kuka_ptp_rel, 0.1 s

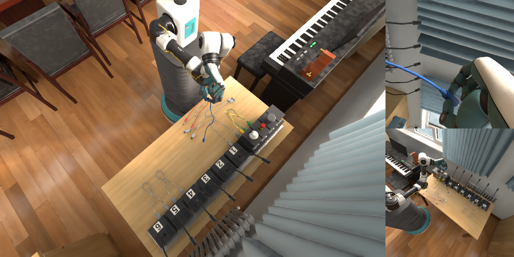R joints 75 -5 94 -40 -101 -63, 550 -348 552, 17 -86 -47, 98 19 0, 2, tips 18 34 106, 18 57 108, 7 45 63, -10 43 56, -22 42 51. Torso joints 325. Base. Camera 772 -629 1199, -25 24 -94, 69 73 0

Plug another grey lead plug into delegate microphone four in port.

GRIP(0.0)
